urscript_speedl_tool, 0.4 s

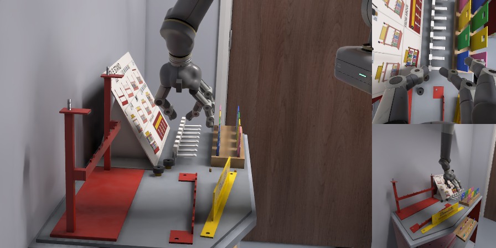R 2 403 1573, 4 91 42, 100 -2 -6, 24, tips 0 -25 176, 30 81 178, 0 23 178, -30 81 178. Base. Camera 564, 1 27 96, 100 -4 0

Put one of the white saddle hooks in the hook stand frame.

speedl(in_tool([-0.055, -0.023, 0.130, 0.01, 0.01, 0.05]), a=5)
rq_move(214)
set_thumb([0.000, 0.000, 0.000])
set_index([0.000, 0.000, 0.000])
set_middle([0.000, 0.000, 0.000])
set_ring([0.000, 0.000, 0.000])
set_base([0.000, 0.000, 0.000])
